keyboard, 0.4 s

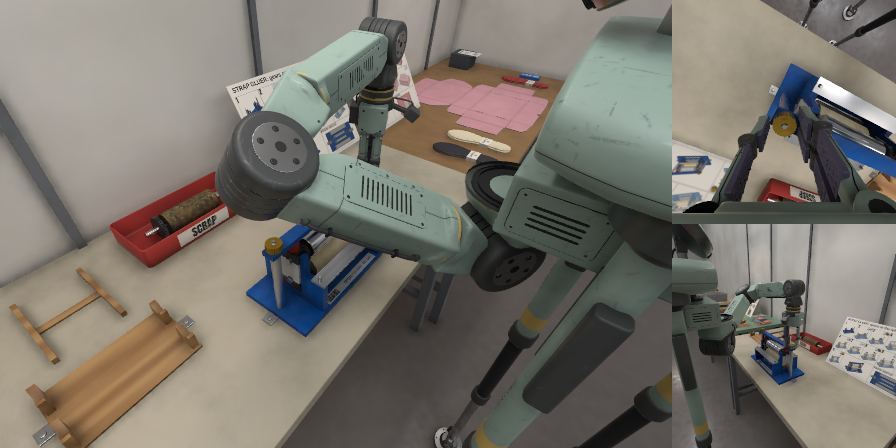R 81 395 657, 0 100 0, -18 -1 -98, 36. Base. Camera 1385, 2 65 76, 100 -3 0

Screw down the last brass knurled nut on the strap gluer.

> q50
